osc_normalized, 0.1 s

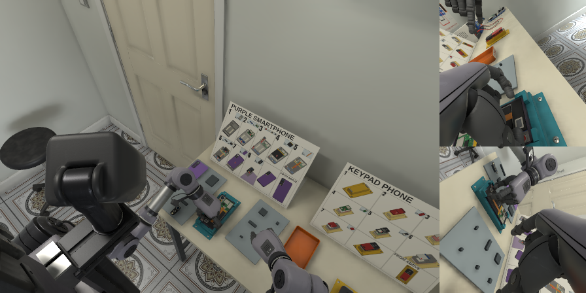R 482 -162 143, 57 3 -82, 8 99 8, 72, tips 15 -13 123, 26 105 125, 5 44 74, -11 40 66, -27 38 59. L 453 68 29, -5 -13 -99, -15 98 -13, 29, tips 15 -16 108, 24 -76 110, 5 -45 65, -12 -42 58, -28 -39 52. Base. Camera 131 -240 1021, 50 41 -76, 64 -77 1

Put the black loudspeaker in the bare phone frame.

[0.000, 0.000, 0.000, 0.000, 0.000, 0.000, -0.49, 0.000, 0.000, 0.000, 0.000, 0.000, 0.000, 0.000, 0.000, 0.000, 0.000, 0.000, 0.000, 0.000, 0.000, 0.000, 0.001, 0.001, 0.005, 0.000, 0.000, 0.000, 0.31, -0.001, 0.012, 0.005, 0.000, 0.000, 0.000, 0.000, 0.000, 0.000, 0.000, 0.000, 0.000, 0.000, 0.000, 0.000, 0.000, 0.000, 0.000]
